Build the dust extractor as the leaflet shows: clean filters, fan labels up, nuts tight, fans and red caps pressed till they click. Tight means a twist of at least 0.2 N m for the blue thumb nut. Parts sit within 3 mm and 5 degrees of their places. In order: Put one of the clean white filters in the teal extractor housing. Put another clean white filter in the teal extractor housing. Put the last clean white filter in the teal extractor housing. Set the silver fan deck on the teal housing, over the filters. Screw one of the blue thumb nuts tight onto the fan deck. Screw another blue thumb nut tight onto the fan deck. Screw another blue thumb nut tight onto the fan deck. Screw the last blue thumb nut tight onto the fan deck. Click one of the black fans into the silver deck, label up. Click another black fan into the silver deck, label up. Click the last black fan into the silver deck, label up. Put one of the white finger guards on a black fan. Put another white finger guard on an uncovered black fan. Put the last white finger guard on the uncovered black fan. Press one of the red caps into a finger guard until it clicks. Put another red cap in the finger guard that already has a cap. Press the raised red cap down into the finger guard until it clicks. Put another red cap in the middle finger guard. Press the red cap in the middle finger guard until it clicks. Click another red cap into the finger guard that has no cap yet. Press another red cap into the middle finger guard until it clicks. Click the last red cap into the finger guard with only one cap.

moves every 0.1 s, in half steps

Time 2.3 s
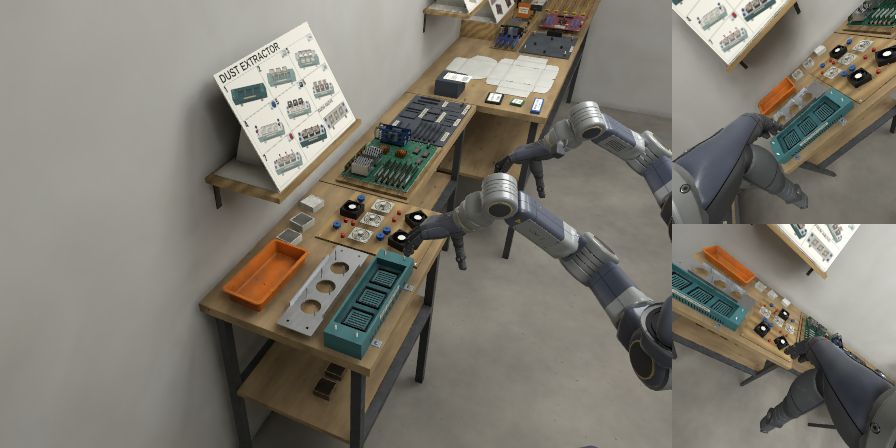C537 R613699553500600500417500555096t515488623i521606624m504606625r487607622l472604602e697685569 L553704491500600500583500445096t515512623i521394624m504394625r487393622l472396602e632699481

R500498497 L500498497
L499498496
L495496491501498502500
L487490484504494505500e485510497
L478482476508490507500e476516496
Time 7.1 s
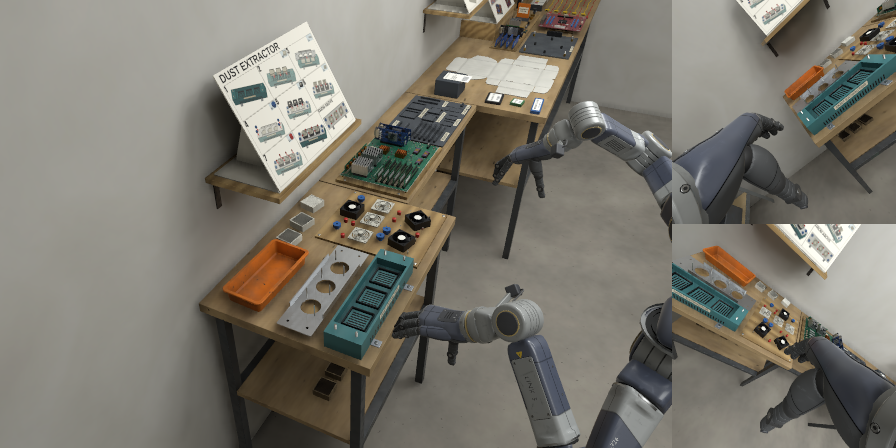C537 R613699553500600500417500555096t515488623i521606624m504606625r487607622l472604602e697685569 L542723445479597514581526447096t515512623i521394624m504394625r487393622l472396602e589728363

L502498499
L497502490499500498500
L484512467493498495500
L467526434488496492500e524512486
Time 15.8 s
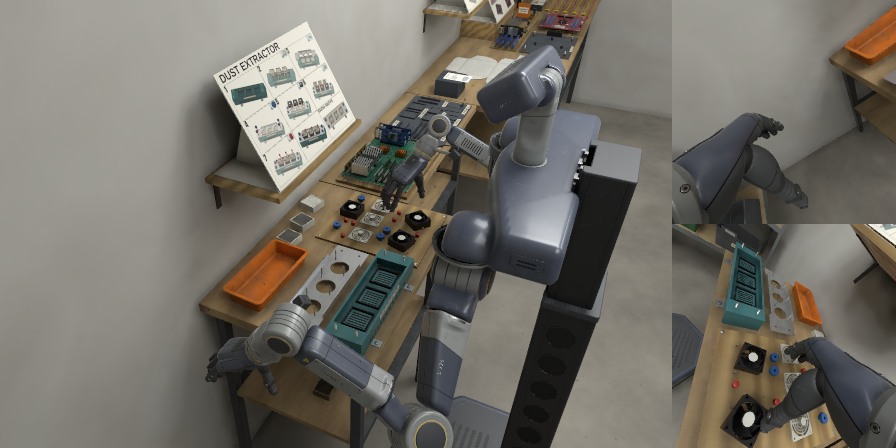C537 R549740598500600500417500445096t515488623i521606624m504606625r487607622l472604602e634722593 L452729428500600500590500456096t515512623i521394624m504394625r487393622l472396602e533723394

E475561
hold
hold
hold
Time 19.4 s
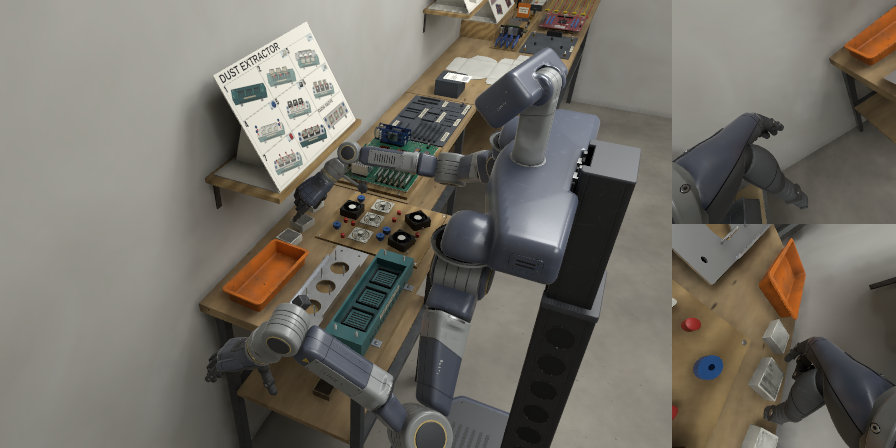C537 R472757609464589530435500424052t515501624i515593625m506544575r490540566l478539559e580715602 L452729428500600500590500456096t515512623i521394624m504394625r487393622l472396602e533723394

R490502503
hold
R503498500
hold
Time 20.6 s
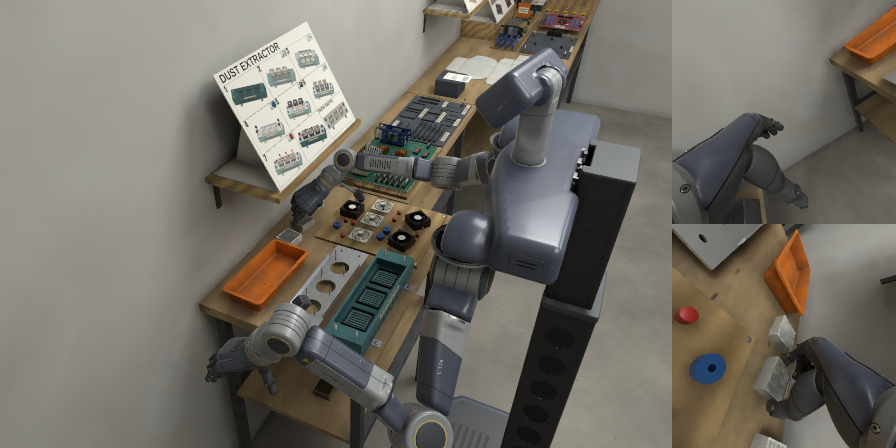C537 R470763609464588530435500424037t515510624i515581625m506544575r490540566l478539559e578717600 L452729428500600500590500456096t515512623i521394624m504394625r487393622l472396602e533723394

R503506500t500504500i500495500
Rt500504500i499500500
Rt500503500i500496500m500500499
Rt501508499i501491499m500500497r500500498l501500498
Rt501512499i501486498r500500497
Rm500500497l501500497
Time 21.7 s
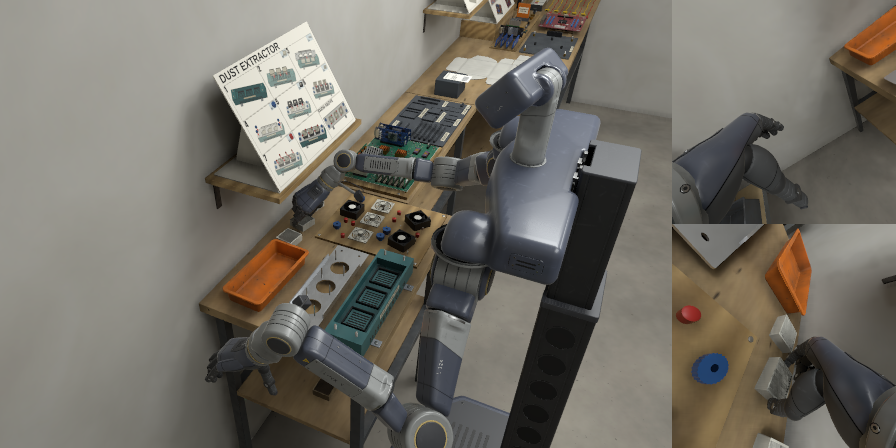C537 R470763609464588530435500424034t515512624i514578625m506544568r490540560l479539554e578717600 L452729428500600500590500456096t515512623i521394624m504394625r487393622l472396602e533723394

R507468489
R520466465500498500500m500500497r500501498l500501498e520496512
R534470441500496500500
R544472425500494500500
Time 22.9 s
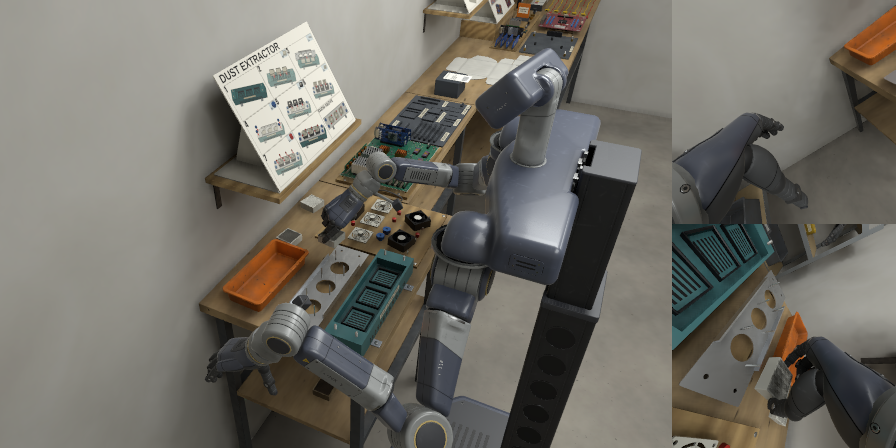C537 R493745566461588527444500417034t515512624i514578625m507545562r490543556l478542551e594723600 L452729428500600500590500456096t515512623i521394624m504394625r487393622l472396602e533723394

R550478412499494498500
R550480412499494498500
R550484412500492500500
R551488411500492500500e478508489
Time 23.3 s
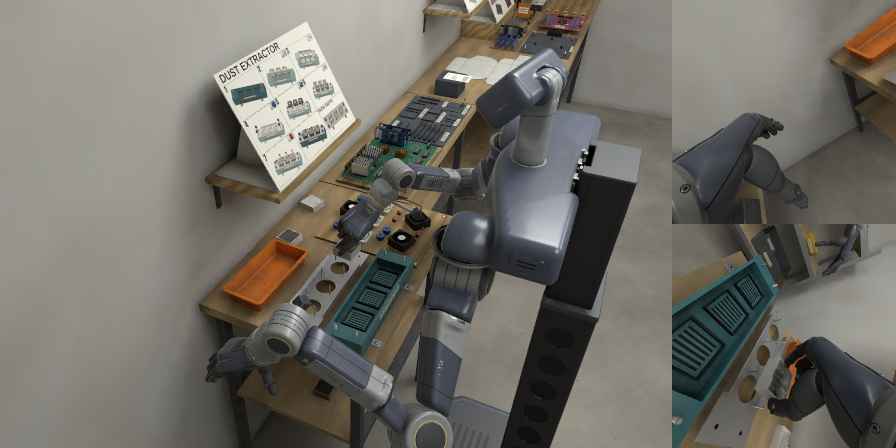C537 R505740543459588524449500414034t515512624i514578625m507545562r490543556l478542551e593726597 L452729428500600500590500456096t515512623i521394624m504394625r487393622l472396602e533723394

R550496412500494500500e477510485
R550508412500494500500e480520475
R546524421499494498500e489528471
R537542438499494498500e508530472
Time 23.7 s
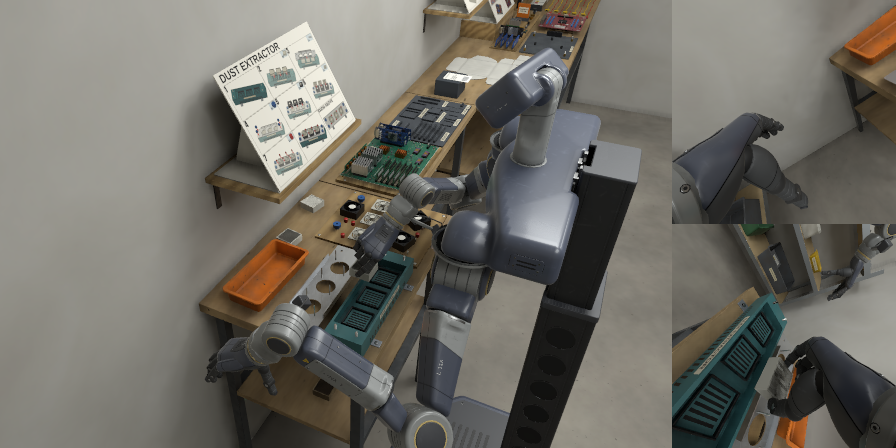C537 R515743525459588522453500412034t515512624i514578625m507545562r490543556l478542551e588730592 L452729428500600500590500456096t515512623i521394624m504394625r487393622l472396602e533723394

R527550454498494501500e521526478
R518542472e523520484
R511528485500498500500
R506512495
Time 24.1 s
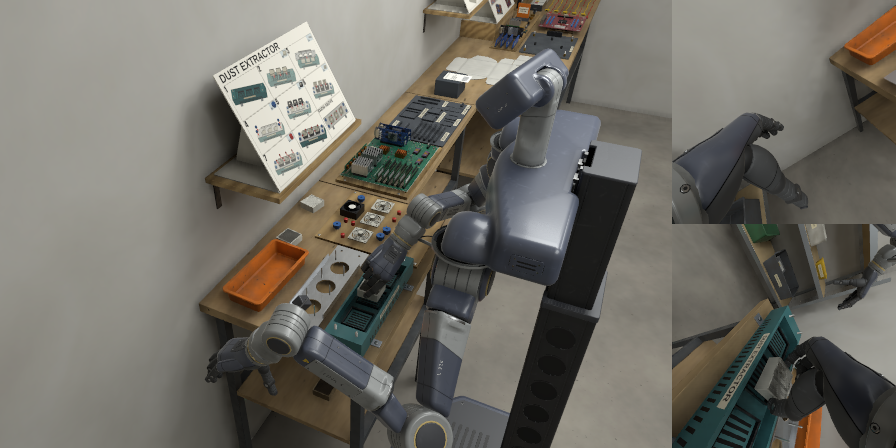C537 R519751518458588521455500411034t515512624i514578625m507545562r490543556l478542551e592735588 L452729428500600500590500456096t515512623i521394624m504394625r487393622l472396602e533723394

hold
hold
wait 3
R504500502
hold
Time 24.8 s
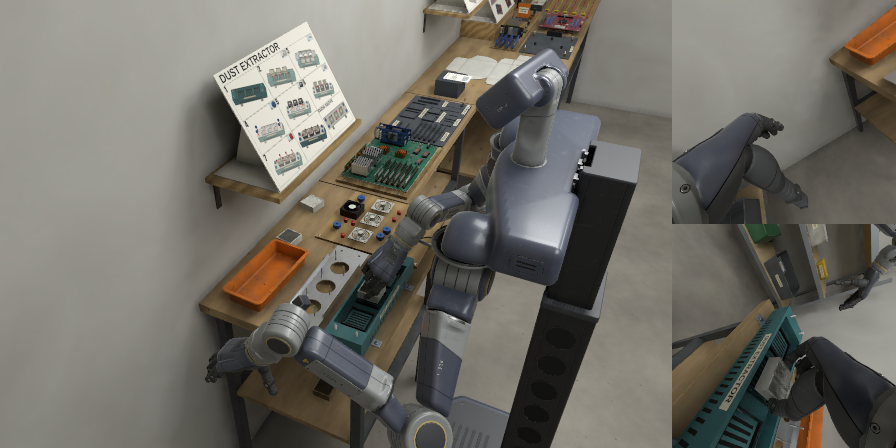C537 R520752517458588521456500410034t515512624i514578625m507545562r490543556l478542551e593735589 L452729428500600500590500456096t515512623i521394624m504394625r487393622l472396602e533723394

hold
hold
R502500499497500500500
R500502500495498497500
R500504500495498497500
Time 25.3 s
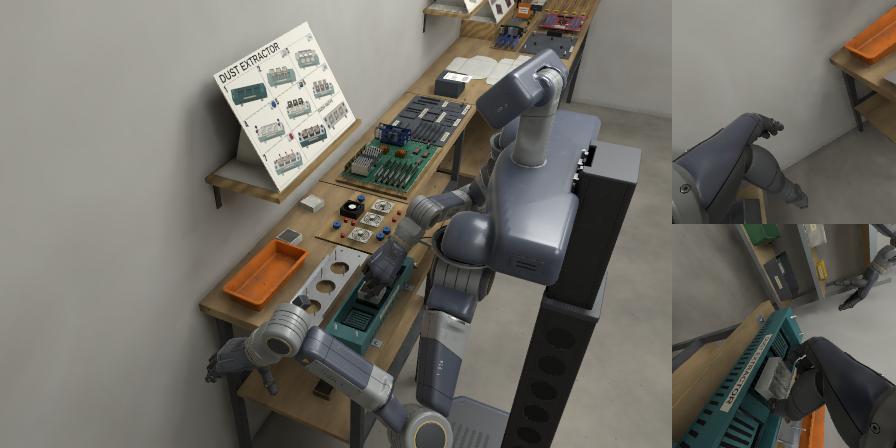C537 R520752517458589519456499410034t515512624i514578625m507545562r490543556l478542551e593734589 L452729428500600500590500456096t515512623i521394624m504394625r487393622l472396602e533723394

R501506502
R503510500
R503508500
R503508500
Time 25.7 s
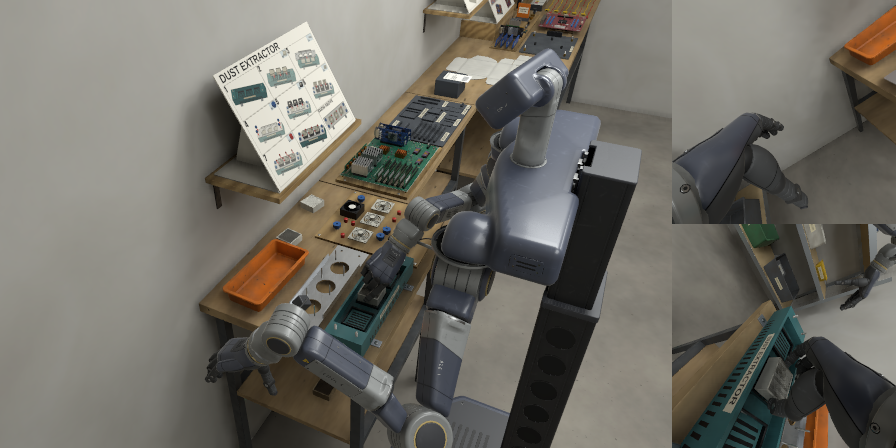C537 R519754517459590518456498410034t515512624i514578625m507545562r490543556l478542551e594735589 L452729428500600500590500456096t515512623i521394624m504394625r487393622l472396602e533723394

R503508500
R503508500
R503508500 L503498500
R503506500
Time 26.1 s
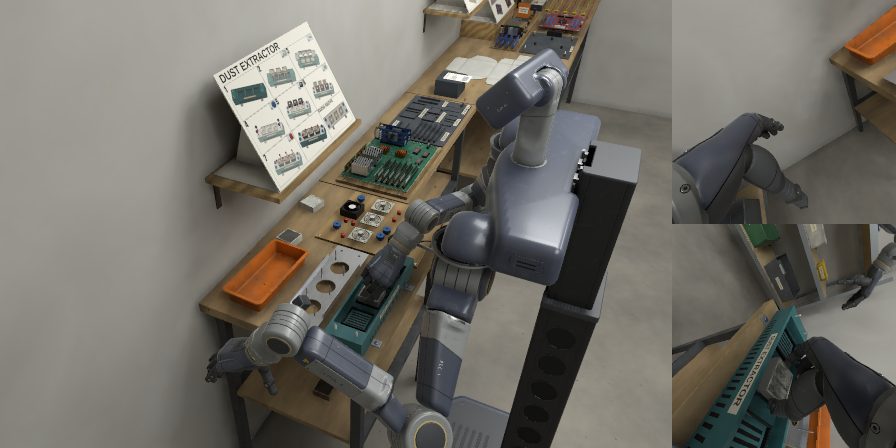C537 R520756517459590518457498410034t514512624i514578625m507545562r490543556l478542551e596735589 L452729428500600500590500456096t515512623i521394624m504394625r487393622l472396602e533723394

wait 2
Rt501511499i502489499
Rt501504500i501496500
R501500502t500499500i500501500
Rt500498500i500502500
Rt500497500i500503500
R501496502t500496500i500504500
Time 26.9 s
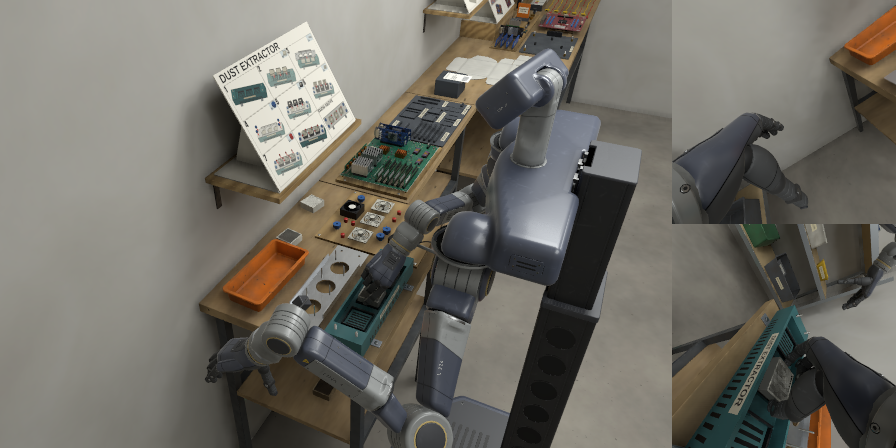C537 R520756517459590518456498410038t514510624i515581625m507545562r490543556l478542551e596735589 L452729428500600500590500456096t515512623i521394624m504394625r487393622l472396602e533723394

R501482504t501490500i500511500m500499505r500499502l500500502
R497468513i500511500m500499506r500498506l501498505
R487462537t501494500m500500506r500498504l500499503
R474464560m500500506r500497504l501498505
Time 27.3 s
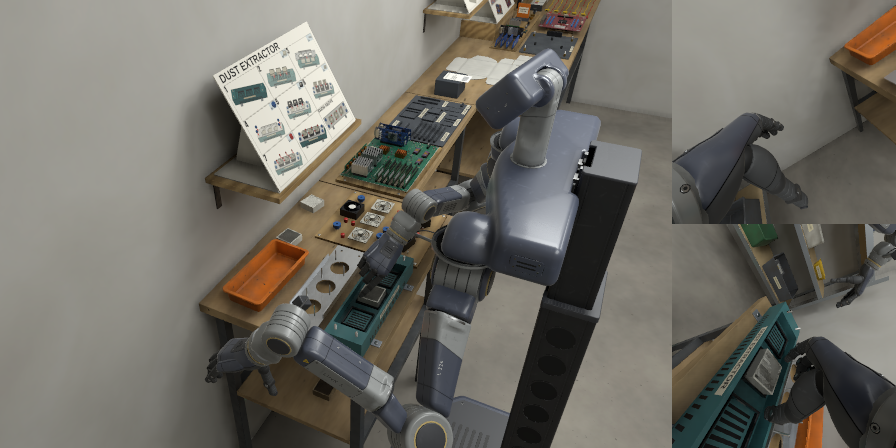C537 R517750523459590518457498410053t515500624i515592625m507544569r490541560l478540555e594732592 L452729428500600500590500456096t515512623i521394624m504394625r487393622l472396602e533723394

R464478582m500500505r500498504
R456494594m499499505l501499504
R452502596
R452506596r500501501
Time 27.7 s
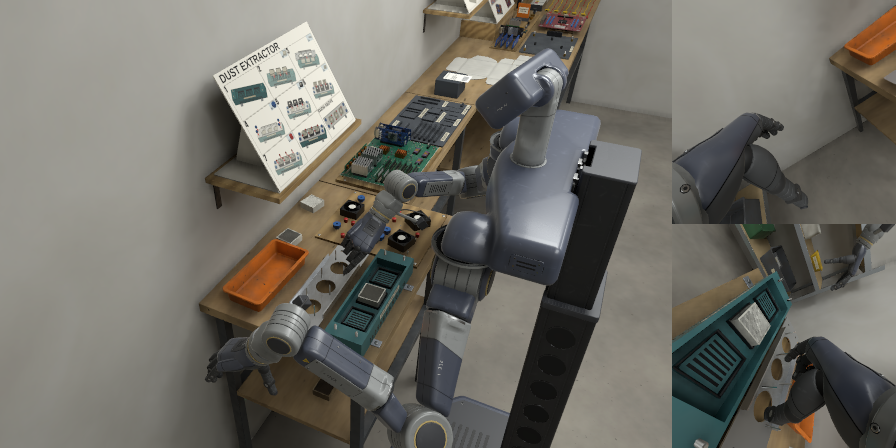C537 R507749543459590518457498410053t515500624i515593625m506543574r490539564l479539559e597725599 L452729428500600500590500456096t515512623i521394624m504394625r487393622l472396602e533723394

R452510596501506502500r500501501
R451512595501512502500r500501501
R449512592501514502500r500500501
R445512590504512502500e482482510
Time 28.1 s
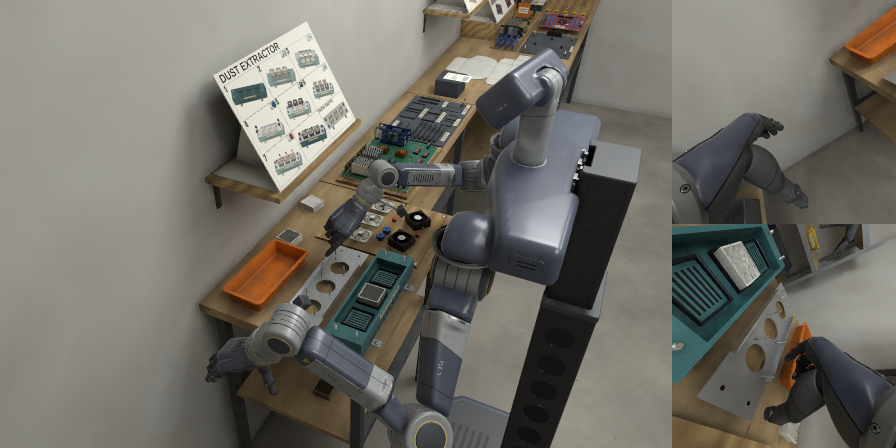C537 R495751564461589522449498414053t515500624i515593625m506543574r491540565l479539559e597721602 L452729428500600500590500456096t515512623i521394624m504394625r487393622l472396602e533723394

R439512587504512502500e472480510
R434512580503512503500e461482506
R424512571501510502500
R416510559501508502500
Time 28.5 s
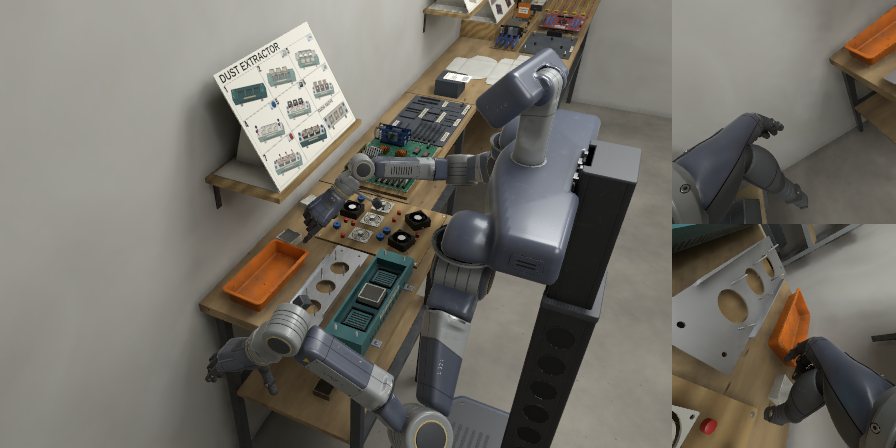C537 R479754581462589526443499418053t515500624i515593625m506543574r491540566l479539559e588717603 L452729428500600500590500456096t515512623i521394624m504394625r487393622l472396602e533723394

R415508544
R420508532
R438510520
R461512512
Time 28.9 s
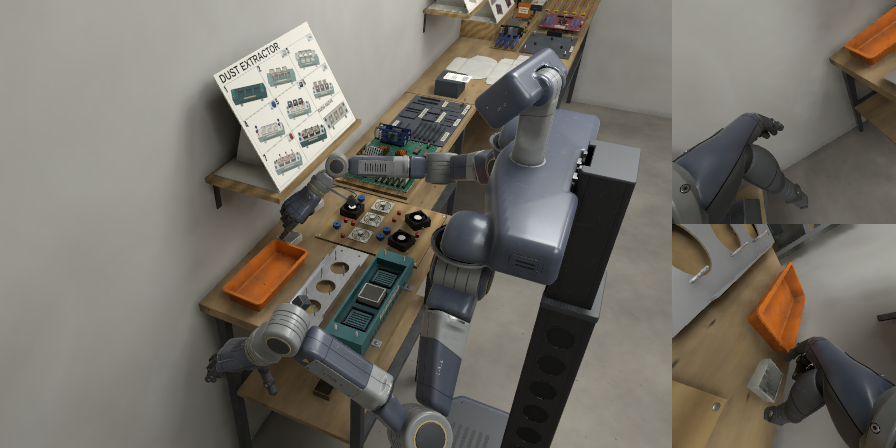C537 R463757588462589526442499419053t515500624i515593625m506543574r491540566l479539559e573713600 L452729428500600500590500456096t515512623i521394624m504394625r487393622l472396602e533723394

R483506504
hold
R503498500501500502500
hold
R503500500t500505500i500496500
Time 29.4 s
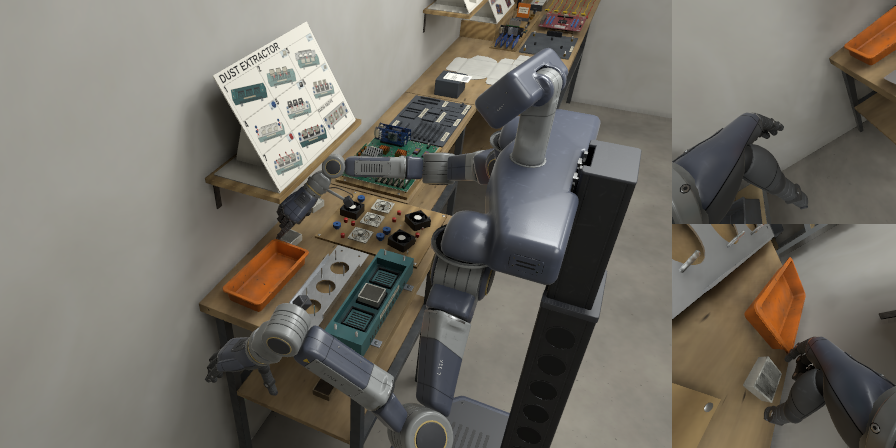C537 R461757588462588527442500419053t515500624i515593625m506543574r491540566l479539559e571713599 L452729428500600500590500456096t515512623i521394624m504394625r487393622l472396602e533723394

R503504500t500506500i500495500e497494503
R502508499502500499500t500506500i500495500
R503512500t500506500i500495500
R503516500t500505500i500495500
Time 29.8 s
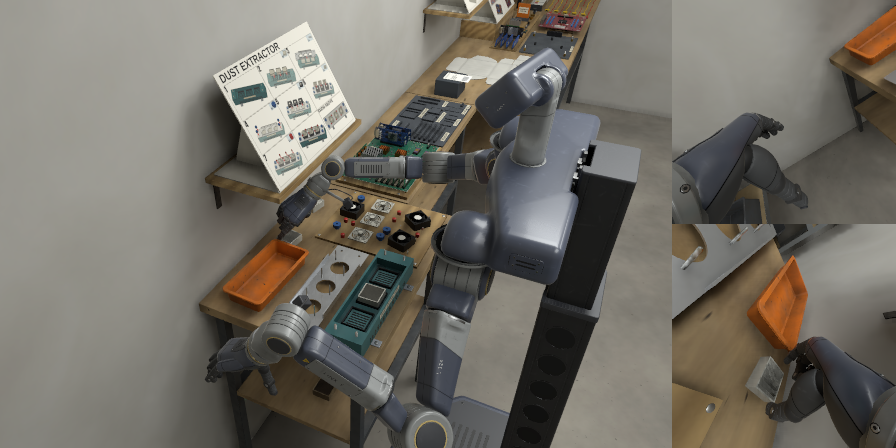C537 R461759588462588528442501419043t515507624i515587625m506543574r491540566l479539559e570712599 L452729428500600500590500456096t515512623i521394624m504394625r487393622l472396602e533723394

R503520500t500505500i500495500
R502518499t500505500i500495500
R502514499t500504500i500495500
R503510500t500503500i500495500
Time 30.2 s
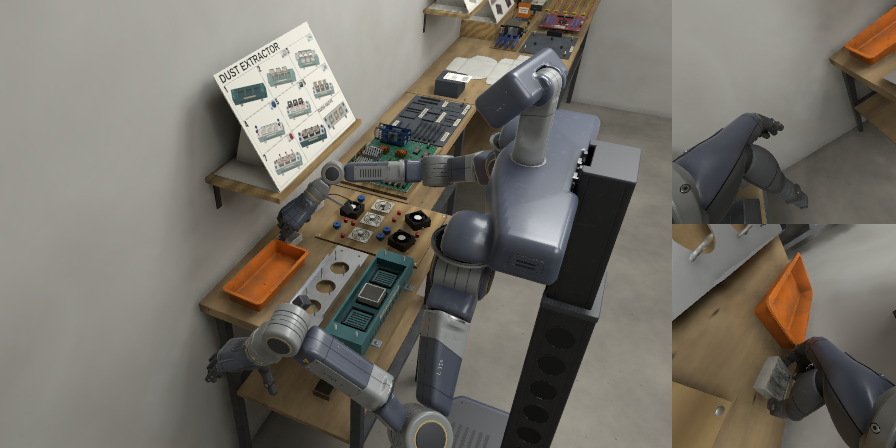C537 R461763588462588528442501419035t515512624i515581625m506543574r491540566l479539559e570714598 L452729428500600500590500456096t515512623i521394624m504394625r487393622l472396602e533723394

Rt501501500i501498500
Rt501506500i501494500m501500499r500501499l500500499
Rt501511499i501489499m501500497r500500497l500500497
Rt501513499i501487499
Rt501514498i501486498m500500497r500500497
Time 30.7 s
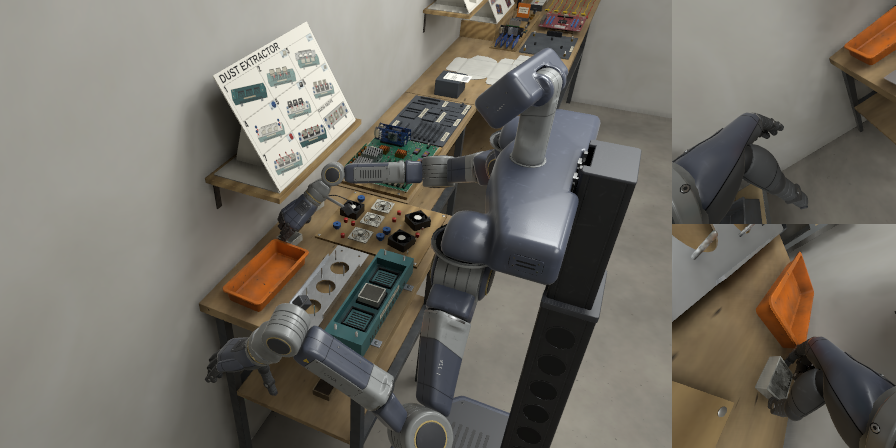C537 R461764588462588528442500419033t514513624i515580625m507543572r491540563l479539557e570715598 L452729428500600500590500456096t515512623i521394624m504394625r487393622l472396602e533723394

Ri502485498m500500497r500500497l501501498
Rm500500497l501501498
Rm500500497r499500497l501501498
R503496500i501486498m500500497r499500497l500500498
R507486496
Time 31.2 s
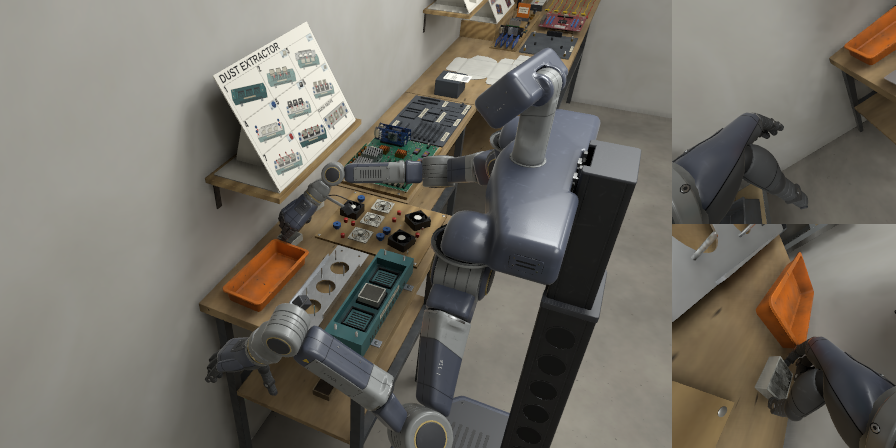C537 R462763588462588527442501419033t515514624i515579625m507543567r490540559l479540554e570715598 L452729428500600500590500456096t515512623i521394624m504394625r487393622l472396602e533723394

R515472493t502513499m500500497r500501498l500500498
R531460485
R548456473
R562458456500498500500m500501498r500501499l500501499e549500522
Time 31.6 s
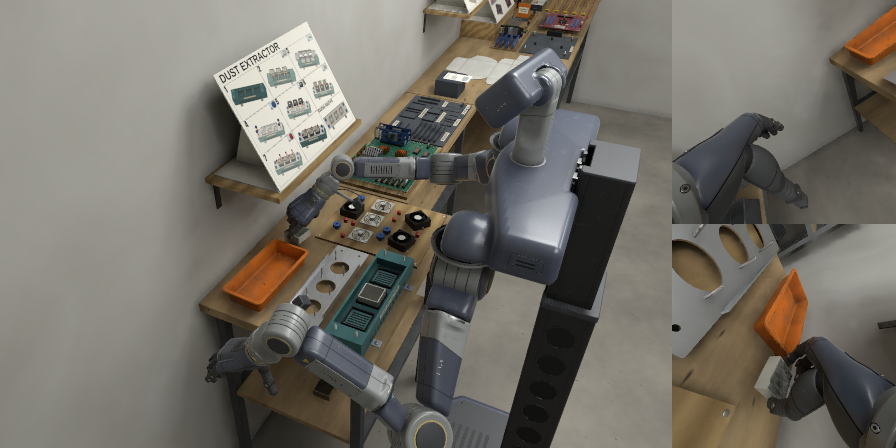C537 R469755583462588528442500418033t516513624i515579625m507543564r490541557l479540552e576714601 L452729428500600500590500456096t515512623i521394624m504394625r487393622l472396602e533723394

R568462441e549502519
R566470430500498500500e539506509
R559476420500496500500t500514498m500501499r500501499l500501499e527508504
R552480415500494500500
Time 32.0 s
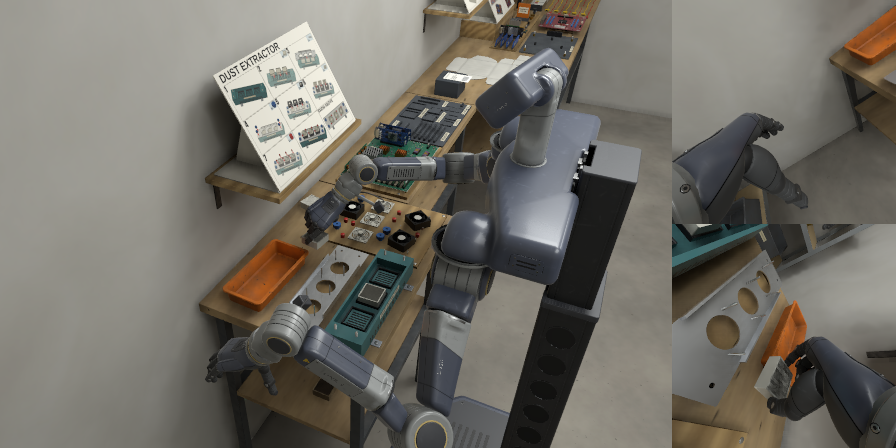C537 R483749567461588527444500417034t516513624i515579625m507545563r490542556l478542551e586715604 L452729428500600500590500456096t515512623i521394624m504394625r487393622l472396602e533723394

R550484412499494498500
R548486411499494498500
R547488409500494500500
R546488408500496500500
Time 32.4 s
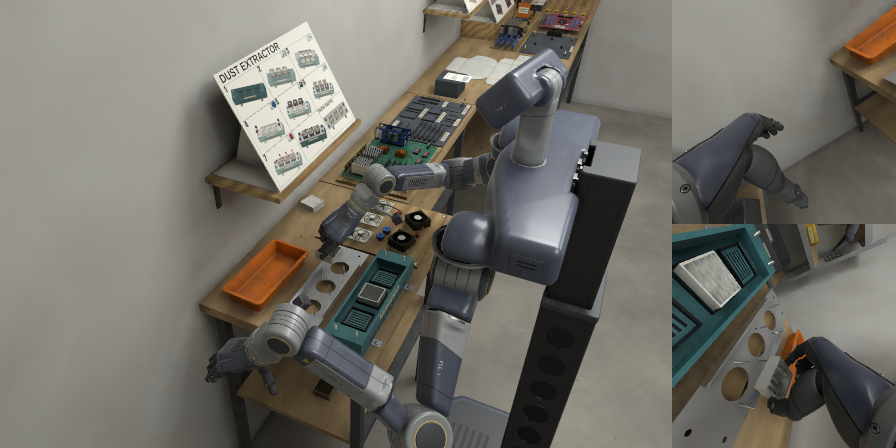C537 R493746547460588525448500415034t515513624i515579625m507545562r490542556l478542551e586719602 L452729428500600500590500456096t515512623i521394624m504394625r487393622l472396602e533723394

R544488409499496498500e473506486
R543488410499494498500
R543490410500494500500
R543492407500494500500
